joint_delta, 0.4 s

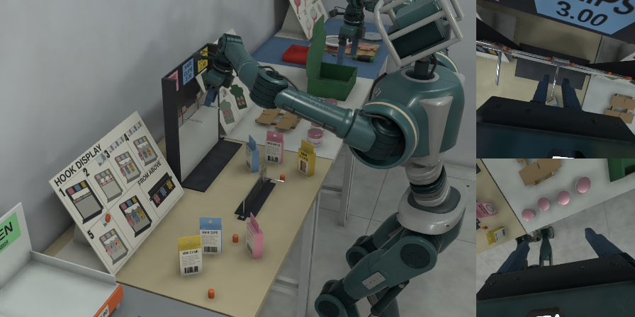R joints 148 67 -121 115 -64 100 -135, 362 -313 304, 6 0 -100, 0 -100 -1, 110. L joints 109 18 -104 62 -86 80 -127, 640 134 242, 33 6 -94, 18 -98 0, 26. Torso joints 370. Base. Camera -327 1545 1056, 45 -73 -52, -85 -52 1

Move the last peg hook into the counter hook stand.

L557625498835465507708500 B500500500
